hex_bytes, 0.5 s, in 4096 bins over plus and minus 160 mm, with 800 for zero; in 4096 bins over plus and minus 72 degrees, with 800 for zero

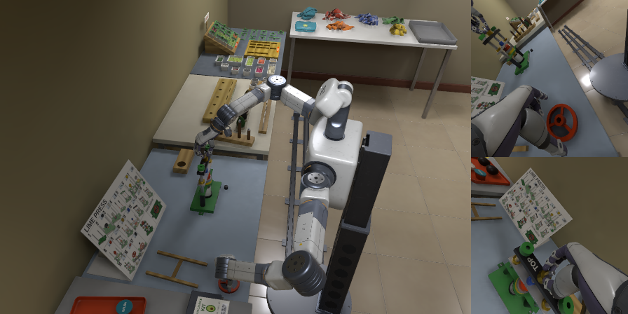R -121 1059 1366, -1 100 0, -97 -1 -24, 11, tips 12 34 123, 23 58 124, 6 63 125, -10 42 57, -22 41 52. L -1 1273 874, 0 100 0, 3 0 -100, 69, tips 15 11 123, 15 -104 124, 6 -44 74, -10 -40 66, -22 -39 59. Base. Camera 2088, 1 62 79, 100 -2 0

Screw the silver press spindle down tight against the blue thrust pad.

8158127DC7F9800824FFF800800800800800800800800800800800800800800800800800800800800800470800800800800800800800800800800800800800800800800800800
